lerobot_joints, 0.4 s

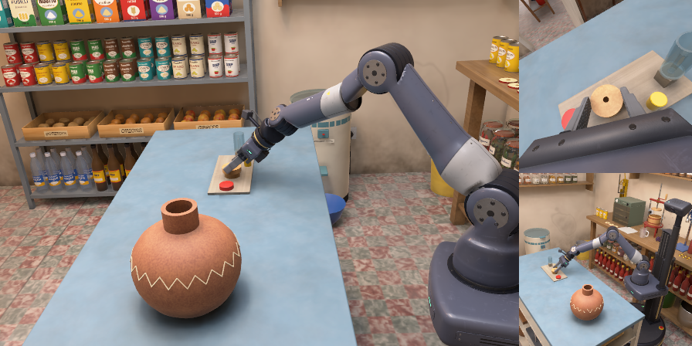R joints 25 53 63 -136 -24 -57, 737 -242 846, 74 -3 -67, -4 -100 0, 55. Torso joints 376. Base. Camera 266 938 1426, 28 -86 -44, -96 -29 -5
{"j1.pos": 24.9, "j2.pos": 53.5, "j3.pos": 62.8, "j4.pos": -135.7, "j5.pos": -24.5, "j6.pos": -57.3, "grip.pos": 50, "t1.pos": 375.8, "forward.pos": 0.0, "left.pos": 0.0, "turn_left.pos": 0.0}

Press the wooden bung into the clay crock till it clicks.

{"j1.pos": 24.4, "j2.pos": 51.1, "j3.pos": 62.4, "j4.pos": -140.1, "j5.pos": -27.5, "j6.pos": -53.4, "grip.pos": 41, "t1.pos": 375.8, "forward.pos": 0.1, "left.pos": -0.1, "turn_left.pos": 0.0}
